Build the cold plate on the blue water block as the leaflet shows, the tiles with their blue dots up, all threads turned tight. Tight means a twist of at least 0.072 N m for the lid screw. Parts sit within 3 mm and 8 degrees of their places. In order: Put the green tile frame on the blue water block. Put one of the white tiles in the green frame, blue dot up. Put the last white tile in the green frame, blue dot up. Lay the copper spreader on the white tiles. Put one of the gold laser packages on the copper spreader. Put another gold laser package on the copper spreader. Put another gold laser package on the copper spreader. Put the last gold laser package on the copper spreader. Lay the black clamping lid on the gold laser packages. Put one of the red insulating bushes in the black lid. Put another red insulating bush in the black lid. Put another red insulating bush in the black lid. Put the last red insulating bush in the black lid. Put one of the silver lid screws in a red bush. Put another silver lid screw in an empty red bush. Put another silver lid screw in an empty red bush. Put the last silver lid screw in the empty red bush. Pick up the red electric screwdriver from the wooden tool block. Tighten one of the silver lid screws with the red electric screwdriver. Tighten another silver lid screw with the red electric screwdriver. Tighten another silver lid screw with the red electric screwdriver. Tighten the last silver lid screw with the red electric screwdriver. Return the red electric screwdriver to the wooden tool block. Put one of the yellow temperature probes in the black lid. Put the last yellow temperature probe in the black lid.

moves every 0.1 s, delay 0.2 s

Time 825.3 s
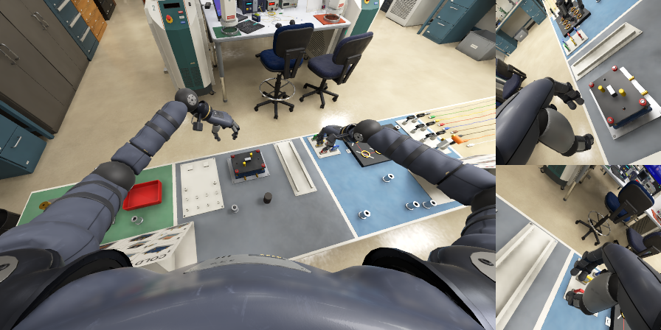C558 R585646365500600500475500597024t515527625i524567626m506566625r490540566l478539560e626578272 L478636368501600500403500475050t515485624i524421625m506421625r490460566l479461559e413596298 E500559

done
